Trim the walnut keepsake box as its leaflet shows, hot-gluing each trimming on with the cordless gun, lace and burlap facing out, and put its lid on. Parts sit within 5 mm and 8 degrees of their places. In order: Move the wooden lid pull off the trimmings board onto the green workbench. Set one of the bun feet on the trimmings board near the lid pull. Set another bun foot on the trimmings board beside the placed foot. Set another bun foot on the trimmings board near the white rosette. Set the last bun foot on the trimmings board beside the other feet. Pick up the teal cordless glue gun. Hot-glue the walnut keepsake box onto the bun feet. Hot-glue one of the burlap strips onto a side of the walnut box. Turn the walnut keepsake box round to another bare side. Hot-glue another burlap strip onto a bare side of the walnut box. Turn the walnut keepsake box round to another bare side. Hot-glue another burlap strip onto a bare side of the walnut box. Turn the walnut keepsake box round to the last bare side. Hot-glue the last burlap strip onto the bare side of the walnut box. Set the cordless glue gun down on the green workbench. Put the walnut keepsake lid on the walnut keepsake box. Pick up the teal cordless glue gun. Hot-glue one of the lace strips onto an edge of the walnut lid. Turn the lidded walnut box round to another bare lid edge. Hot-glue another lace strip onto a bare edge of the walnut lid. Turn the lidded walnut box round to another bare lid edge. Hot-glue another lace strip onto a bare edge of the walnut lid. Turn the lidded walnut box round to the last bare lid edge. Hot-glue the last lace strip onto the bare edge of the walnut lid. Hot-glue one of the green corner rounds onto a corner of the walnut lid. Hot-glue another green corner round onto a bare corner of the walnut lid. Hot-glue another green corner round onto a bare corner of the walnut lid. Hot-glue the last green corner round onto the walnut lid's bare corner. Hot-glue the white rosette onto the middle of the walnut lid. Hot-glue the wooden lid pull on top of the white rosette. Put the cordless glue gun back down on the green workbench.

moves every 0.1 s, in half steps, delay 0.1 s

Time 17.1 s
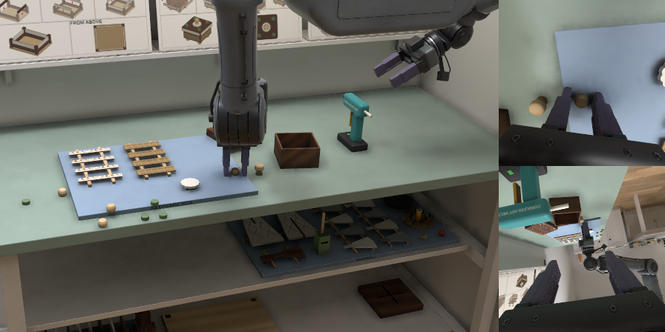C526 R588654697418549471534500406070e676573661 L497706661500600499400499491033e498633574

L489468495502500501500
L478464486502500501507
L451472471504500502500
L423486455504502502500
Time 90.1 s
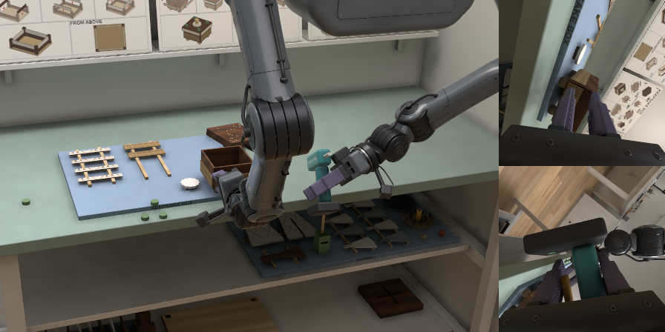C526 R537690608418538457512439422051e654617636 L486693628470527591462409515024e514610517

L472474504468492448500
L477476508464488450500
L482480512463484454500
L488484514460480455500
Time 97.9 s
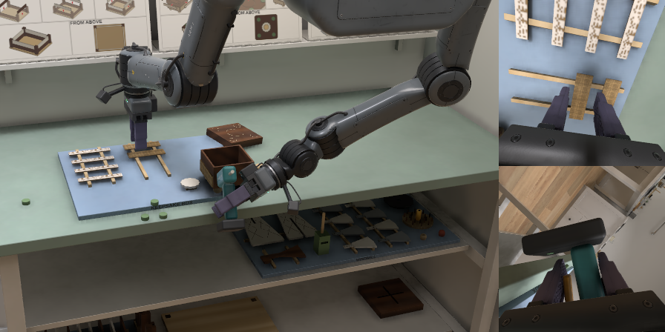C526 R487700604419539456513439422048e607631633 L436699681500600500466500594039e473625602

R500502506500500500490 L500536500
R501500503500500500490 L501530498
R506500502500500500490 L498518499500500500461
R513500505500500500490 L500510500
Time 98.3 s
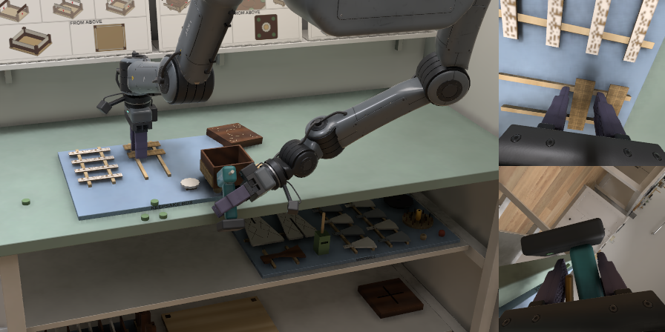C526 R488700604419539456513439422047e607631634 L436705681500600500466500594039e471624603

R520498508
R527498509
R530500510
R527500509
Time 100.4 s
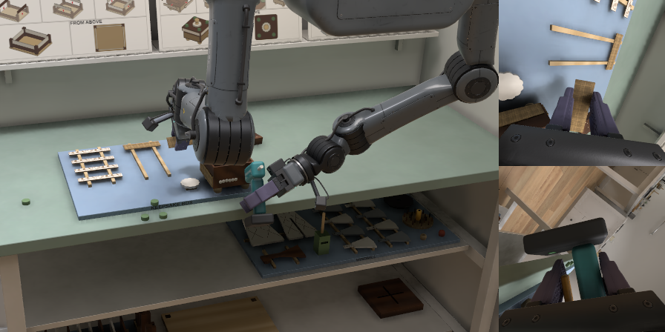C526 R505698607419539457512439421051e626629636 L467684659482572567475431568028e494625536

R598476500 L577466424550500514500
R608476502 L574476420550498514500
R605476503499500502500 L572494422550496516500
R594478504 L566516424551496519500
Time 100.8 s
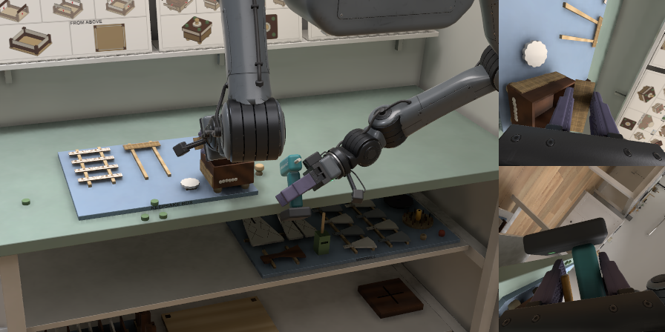C526 R528692607419539457512439421051e647621636 L483679642475541588483409538028e505612516

R564486503 L556544434548494520500
R532492502 L545568445542494520500
R510496502 L531576463534494516500
L516570478525494513500
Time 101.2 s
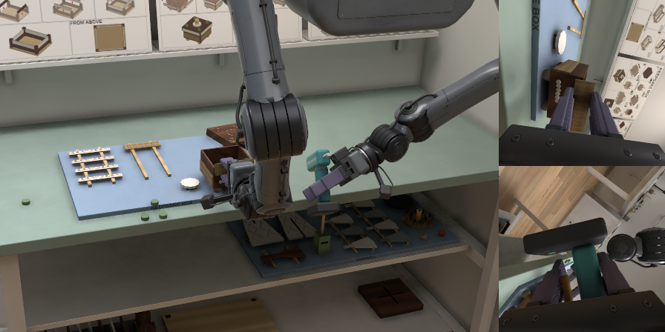C526 R537690608418539457512439421051e654617637 L493692630467508594496400507028e512616524

L508546490514496508500
L504522495
L500510496
L498504499500500500500
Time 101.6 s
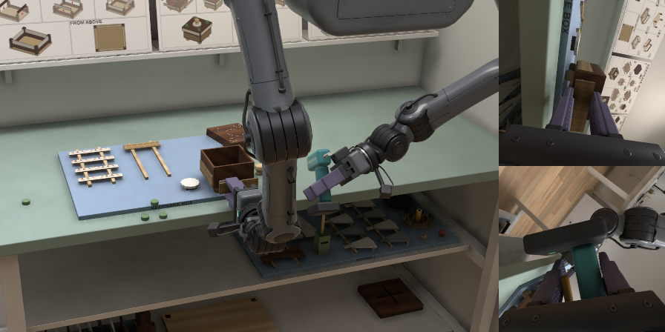C526 R537690608418539457512439422051e654617637 L495699629465500594499400500028e514621532

hold
hold
L500500506500500500490
L496498514
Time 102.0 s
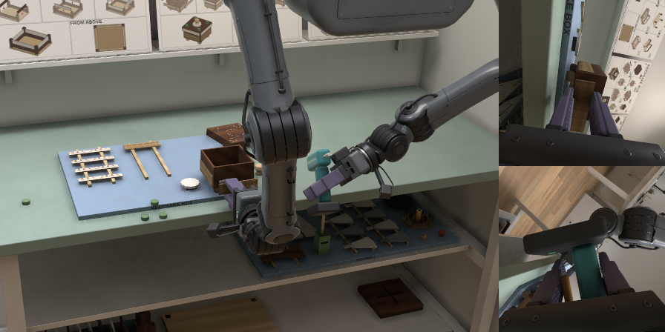C526 R537690608418539457512439422051e654617637 L494699629465500594499400500028e514621533

L493498523
L490498528
L490500528
L493500523
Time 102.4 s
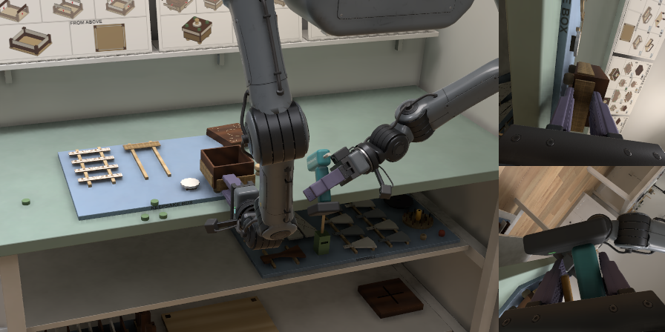C526 R537690608418539457512439422051e654617637 L493699635465500594499400500027e513623535

L496500516
L498500510
hold
L499500502
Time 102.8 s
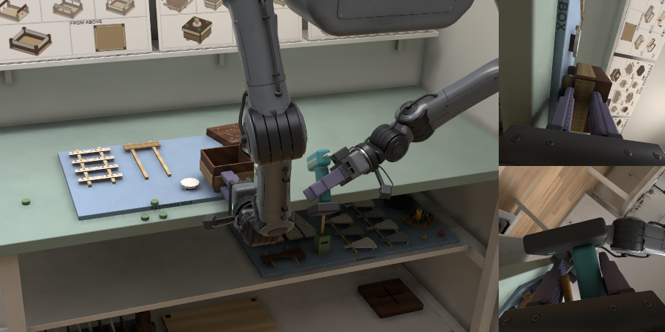C526 R537690608418539457512439422051e654617637 L492699637465500594499400500027e512623537

hold
hold
L499500502
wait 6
L501500498
L502500496
L502500494
L501500492
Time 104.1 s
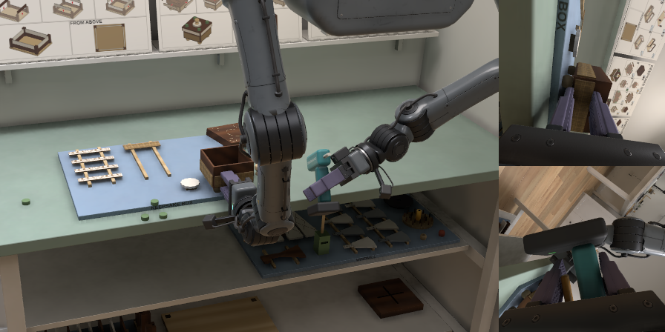C526 R537690608418539457512439422051e654617637 L492699637465500594499400500027e513623536

hold
L501500498
hold
hold
L500500500500500500510
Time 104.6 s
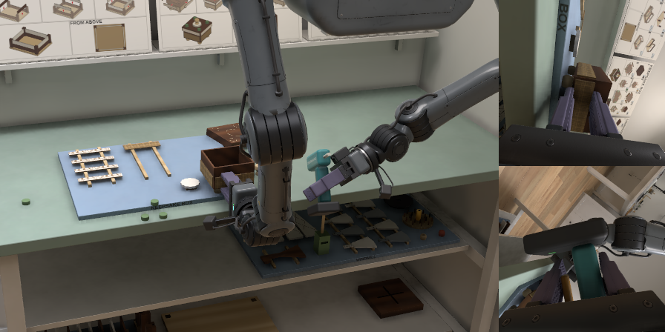C526 R537690608418539457512439422051e654617637 L492699636465500594499400500027e513623536

hold
hold
hold
hold
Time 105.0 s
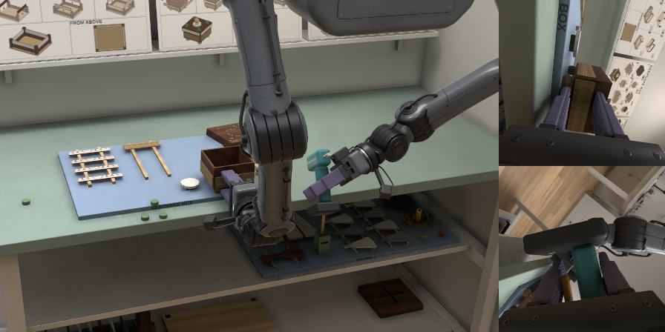C526 R537690608418539457512439422051e654617637 L492699636465500594499400500037e513623536

hold
L502500496
L505500489
L505498478499500497500
L502494470498500490500
L493488471492500477487
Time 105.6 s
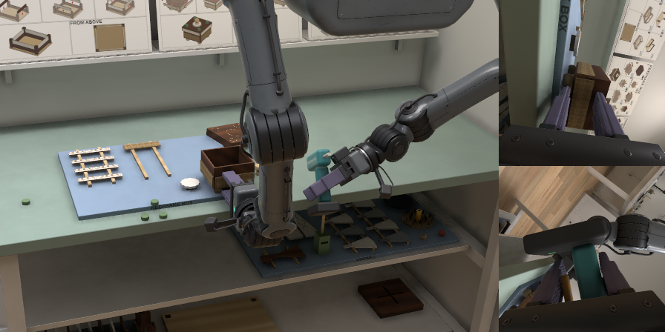C526 R537690608418539457512439422051e654617637 L493698633465501594498400501037e513621532

L479478478486498462500e504458432
L469472487480496450500e505450431
L468470493477496445500e502452438
L470470498476494444500
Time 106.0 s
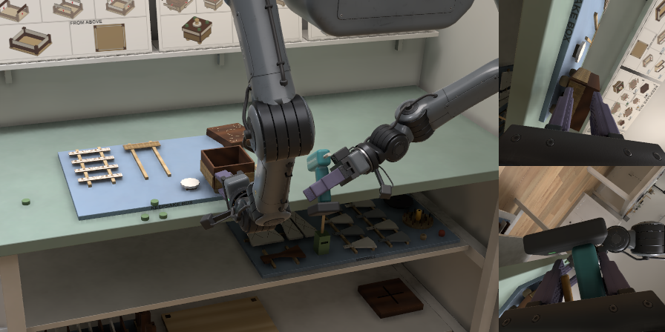C526 R537690608418539457512439422051e654617637 L488694629467523592467406512024e514611518

L473474502470492446500
L478476506468488448500
L483478510467486449500
L486482514464484452500
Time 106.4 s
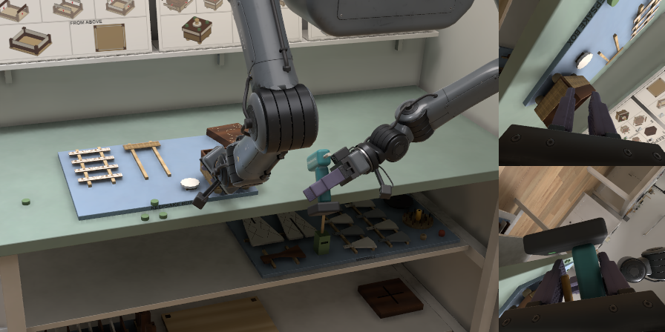C526 R537690608418539457512439422052e654617637 L483688629477554581431432526024e514606513

L488484514462480456500
L493486517461476458500
L494490519460472462500
L495494522458468465500
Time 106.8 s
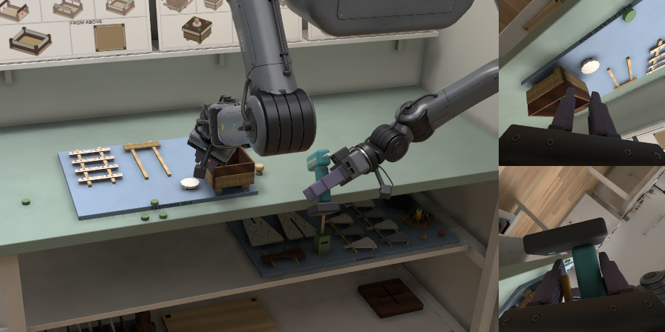C526 R537691608418539457512439422052e654617637 L480684633488580558409467526024e513613520

L498496525458464470500
L503498529460460472500
L506500528460458477500
R500498500 L506504528462456482500
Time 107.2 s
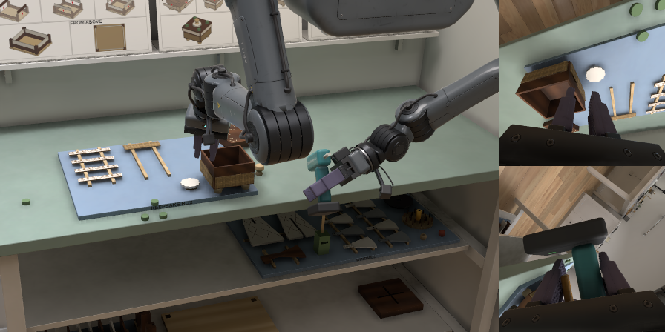C526 R538690608418539457512439421052e654617637 L480683639496595529400494504024e508626539

L502506527464452487500
L503506525469456491500
L503504519476468494500
L502502510486480496500
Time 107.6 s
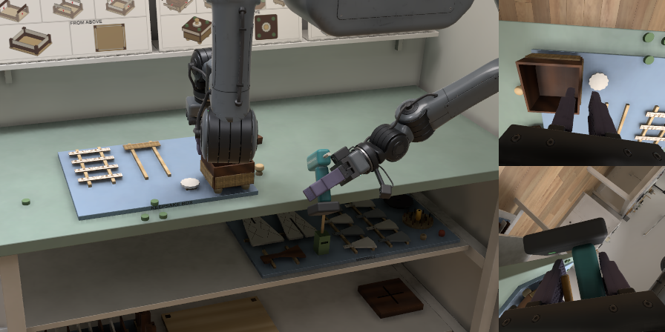C526 R537690608418539457512439421052e655617637 L481684645499600504404500472024e490632555

L503502503
hold
L500500500
hold
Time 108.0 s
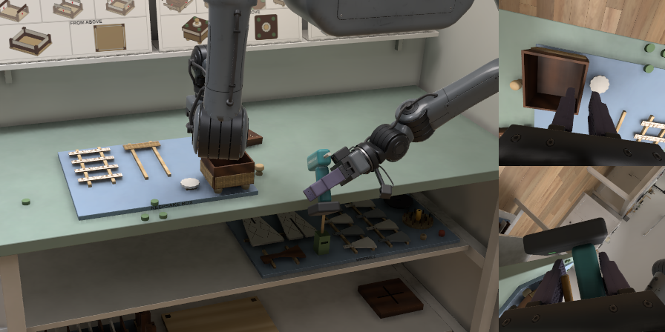C526 R537690608418539457512439422052e655617637 L481684645500600500406500466024e490632556

L500504500
L502512501
L503524499
L501534498500498500500
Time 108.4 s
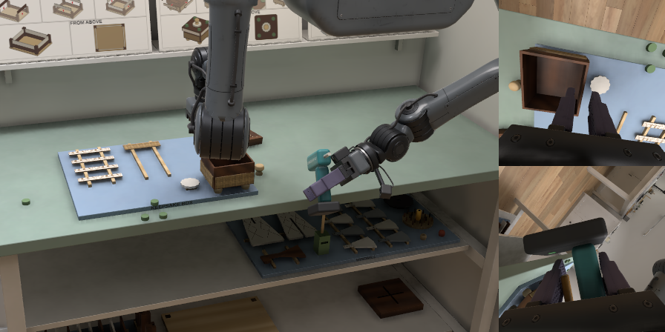C526 R537690608418539457512439422052e655617637 L481687645500600500406500466024e491632556

L501536498
L500528500
L500516500500500500476
hold
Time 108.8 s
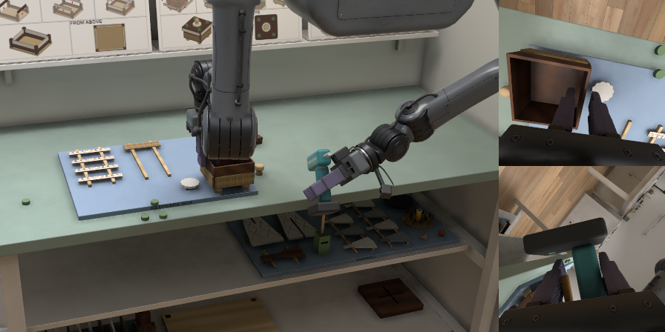C526 R537690608418539457512439422052e655617637 L481693645500600500406500465024e494632557

hold
hold
hold
hold
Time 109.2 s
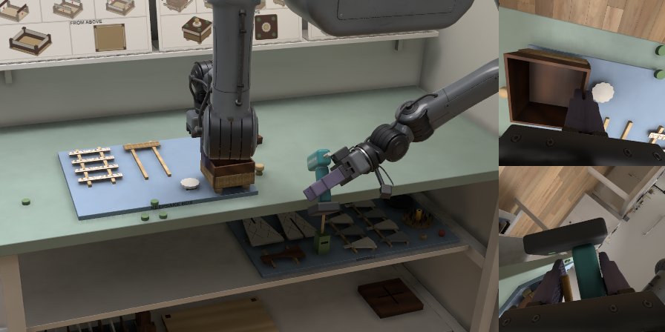C526 R537690608418539457512439422052e655617637 L481693645500600500406500465003e494632557

L499500502500502500500
L499498502500504500500
L500496506500514500500
L496494514500532500500
L495494522500550500500
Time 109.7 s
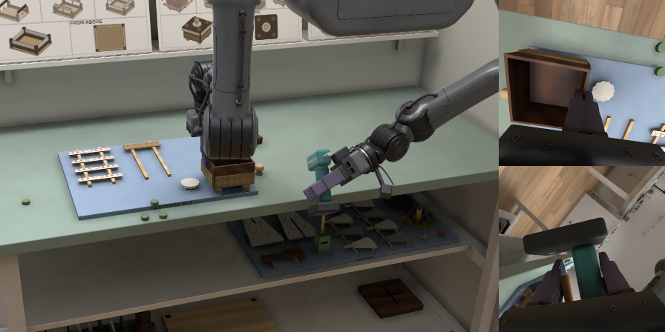C526 R537690608418539457512439422052e655617637 L481693646500600500404500473003e494632558

L497498529500562500500
L500500530500568500500
L505498530501570498500
L508498527501572498500
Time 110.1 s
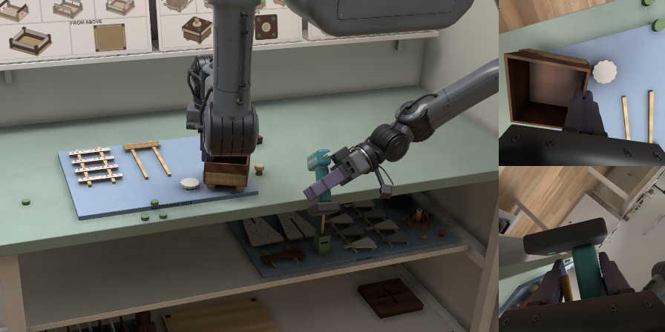C526 R537690608418539457512439422052e655617637 L481692652500600500402500521003e494633564

L513498527502570501500
L515500526502570501500
L517500522500570500500
L520500519500568500500
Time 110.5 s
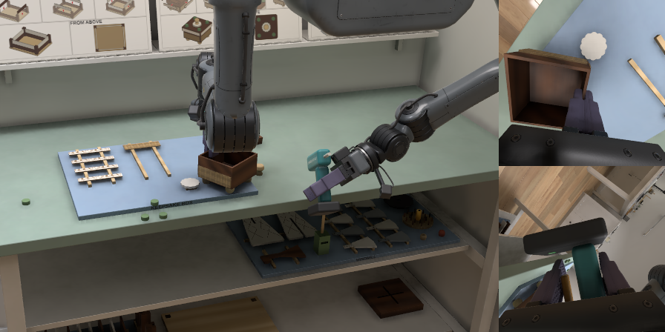C526 R537690608418539457512439422052e655617637 L484692658500600500428500569003e495633568

L519500517500562500500
L517502511500548500500
L510504506500530500500
L506504502500514500500
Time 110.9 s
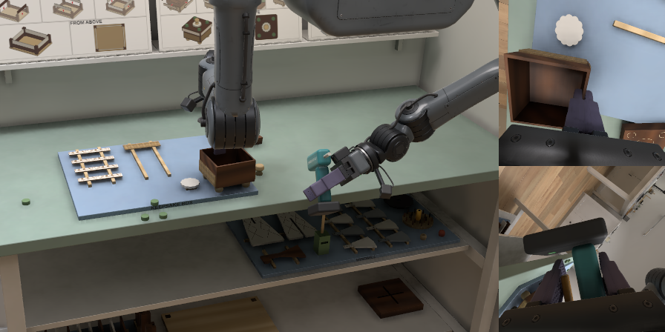C526 R537690608418539457512439422052e655617637 L487693661500600500462500593003e494633571

hold
L500502500500500500515
hold
hold
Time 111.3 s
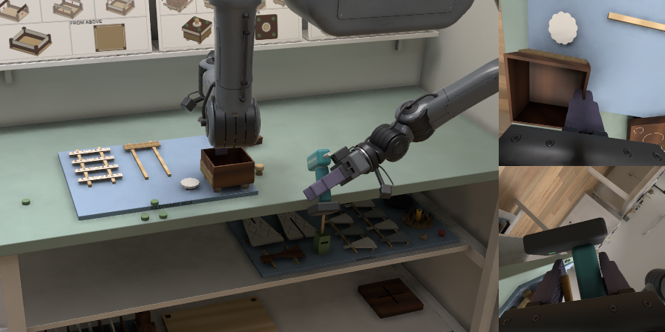C526 R537690608418539457512439422052e655617637 L488693661500600500466500594003e495633572

hold
hold
hold
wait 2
R484502498500500500507 L500492500
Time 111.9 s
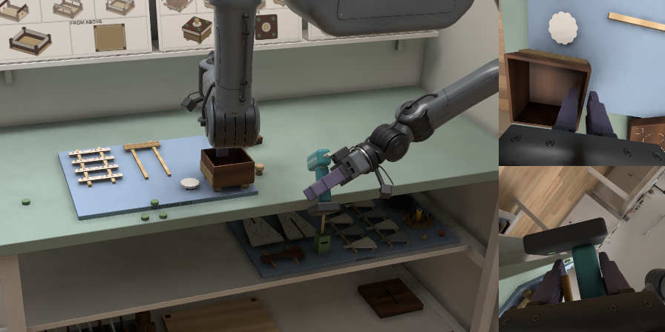C526 R537690608418539457512439422052e655617637 L488693661500600500466500594018e494633572

R462506497 L498480499
R431512495 L490466502
R405516493 L479460509499502502521
R391518491 L451470523500506504500
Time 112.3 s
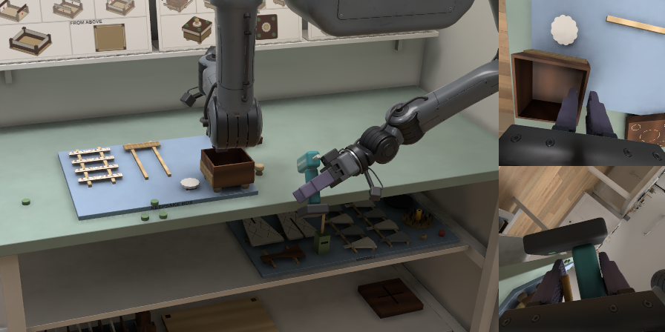C526 R527693607418539457512439422051e643623636 L487688662500600501466499594018e496633573

R386520492e396536500 L423486535500508504500
R385520491 L405500545501506503500
R388518492 L400508554502506501500
R405516493 L399514555502504496500
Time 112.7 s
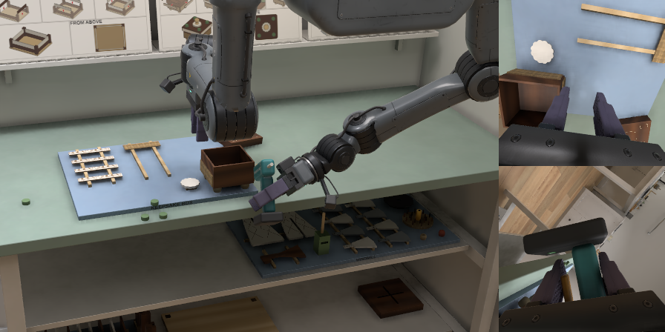C526 R501697605418538457513439422051e619630634 L469686670498600501471498596039e491632584

R426512495 L402520559500500494500
R458508498 L407526561500498494500
R486504498 L408530559500496496500
R498500499 L413534557498494499500
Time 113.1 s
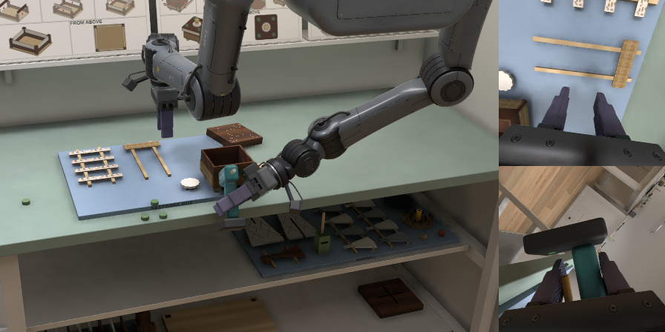C526 R487700603418539457512439422051e608631633 L448691683502600501471500596039e479626602

R500498500 L419532553498492504500
L442522536500494504500
L466514518500496504500
L487510505
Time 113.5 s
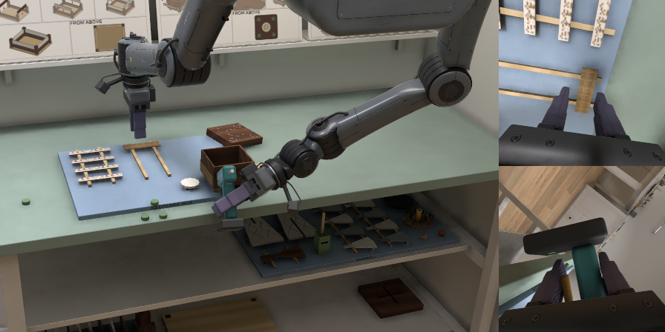C526 R487700603418539457512439421051e608631633 L433696692501600500467500594039e467617614

hold
hold
L500500500
R499500502500500500490
R500500504 L500508500
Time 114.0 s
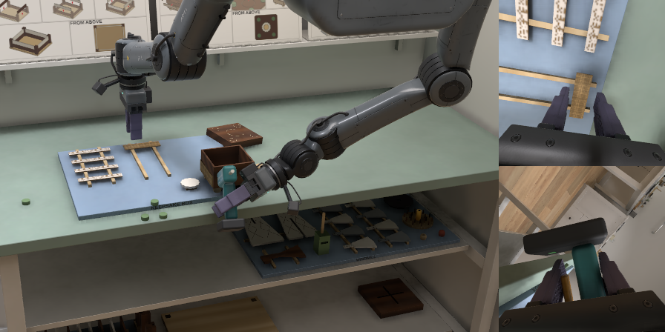C526 R487700603418539457512439422051e608631633 L432697693500600500466500594039e467617614

R500500504 L500516500
R500502504 L500528500
R498502504500500500490 L500536500
R500500504500500500490 L500530500
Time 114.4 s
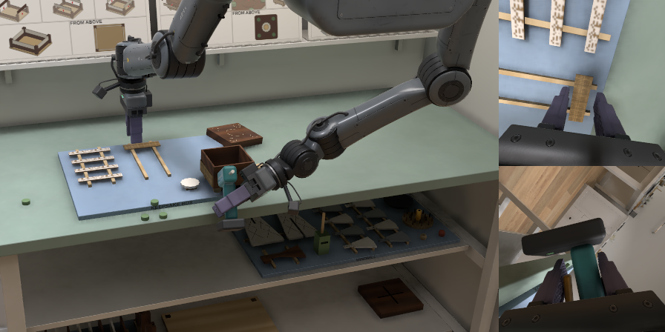C526 R487700604418539457512439422047e607631633 L432702693500600500466500594039e466615616

R505500504500500500490 L500518500502498501461
R515500506500500500490 L500510500
R521500507500500500490
R527500509
